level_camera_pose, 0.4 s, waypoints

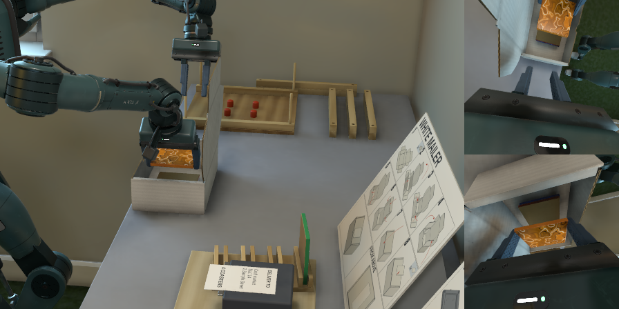R -115 689 1542, 6 87 48, -99 1 11, 94. L -78 594 1738, -5 91 -41, -99 -1 10, 36. Base. Camera 1575, 1 40 92, 100 -2 0
R471672635506587548401501511094 L481648685495591459401499510036 B500500500

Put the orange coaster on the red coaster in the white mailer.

R472678636506588548401501511091
